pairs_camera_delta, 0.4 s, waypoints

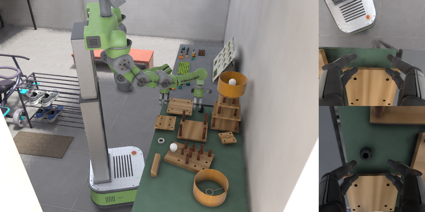R 271 -8 1981, -1 81 59, -17 58 -80, 70, tips 18 -43 147, 18 43 146, -18 43 147, -18 -42 147. L 36 -36 2015, -1 81 59, 18 -58 80, 69, tips 18 43 147, 18 -43 147, -18 -43 147, -18 43 147. Base. Camera 1228, 1 -81 -59

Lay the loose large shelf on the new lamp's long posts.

R: position x=-1 y=+21 z=+14 rotation rx=+0.1 ry=+0.1 rz=+0.0 grip=+1 thumb thumb_x=+0 thumb_y=-1 thumb_z=-1 index index_x=+0 index_y=+0 index_z=+0 middle middle_x=+0 middle_y=+0 middle_z=+0 ring ring_x=+0 ring_y=+0 ring_z=+0 | L: position x=+2 y=+19 z=+15 rotation rx=+0.0 ry=+0.1 rz=-0.1 grip=+1 index index_x=+0 index_y=+0 index_z=-1 middle middle_x=+0 middle_y=+0 middle_z=-1 ring ring_x=+0 ring_y=+0 ring_z=-1 | base forward=+0 left=+0 turn_left=+0.0
